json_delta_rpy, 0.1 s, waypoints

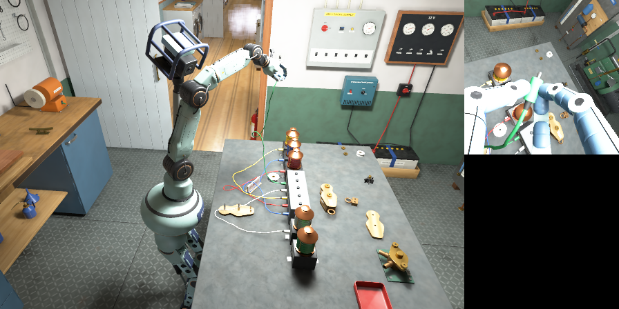R 485 377 618, 65 46 -61, 62 -78 6, 6, tips 0 -23 145, 6 0 147, -3 1 146. Base. Camera 352 -1206 1196, -7 82 -57, 100 9 1

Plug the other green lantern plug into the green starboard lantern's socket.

{"arm": {"position": {"x": -1.3, "y": -85.3, "z": 32.5}, "rotation": {"roll": -0.5, "pitch": 0.7, "yaw": -7.0}, "grip": 0.14, "thumb": {"thumb_x": 0.0, "thumb_y": 18.6, "thumb_z": -8.9}, "index": {"index_x": -28.9, "index_y": -13.1, "index_z": -23.0}, "middle": {"middle_x": 24.8, "middle_y": -13.1, "middle_z": -21.0}}, "base": {"forward": 0.0, "left": -0.1, "turn_left": 0.0}}
